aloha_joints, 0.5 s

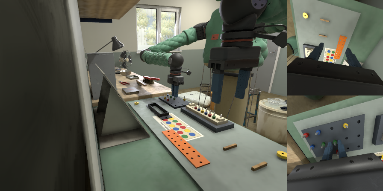R joints 68 24 -86 106 -111 90 -88, 669 60 917, 0 0 -100, 20 98 0, 18. L joints 89 53 -94 73 -89 85 99, 921 514 1072, 0 0 -100, 98 -20 0, 72. Torso joints 782. Base. Camera 1299 706 1193, -50 -81 -30, -84 54 -3
[1.559, 0.917, -1.633, 1.273, -1.560, 1.492, 1.724, 0.65, 1.190, 0.421, -1.508, 1.844, -1.941, 1.571, -1.532, 0.16, 0.782, 0.000, 0.000, 0.000]

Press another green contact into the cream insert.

[1.560, 0.917, -1.633, 1.275, -1.560, 1.492, 1.726, 0.65, 1.183, 0.422, -1.513, 1.839, -1.949, 1.564, -1.530, 0.16, 0.782, 0.000, 0.000, 0.000]
